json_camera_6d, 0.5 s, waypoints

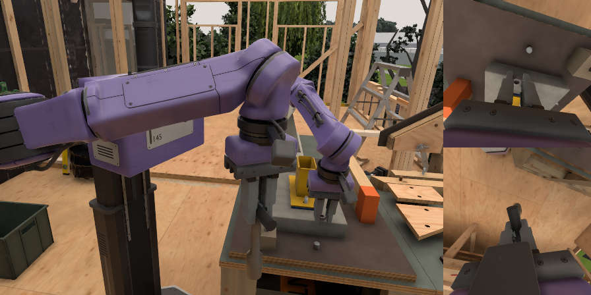R 56 101 466, -1 94 34, 94 -11 32, 17. L 255 171 749, 2 86 51, -99 -4 10, 18. Base. Camera 504, 1 -94 -34
{"right": {"position": [0.056, 0.101, 0.466], "rotation": [-0.337, -0.322, 0.885, 0.942, -0.105, 0.320], "gripper": 0.017}, "left": {"position": [0.255, 0.171, 0.749], "rotation": [-0.108, 0.507, -0.855, -0.994, -0.042, 0.101], "gripper": 0.018}, "base": [0.000, 0.000, 0.000]}

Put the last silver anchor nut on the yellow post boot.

{"right": {"position": [0.056, 0.099, 0.467], "rotation": [-0.337, -0.321, 0.885, 0.942, -0.105, 0.320], "gripper": 0.000}, "left": {"position": [0.238, 0.111, 0.816], "rotation": [-0.108, 0.510, -0.854, -0.994, -0.046, 0.098], "gripper": 0.000}, "base": [0.000, 0.000, 0.000]}
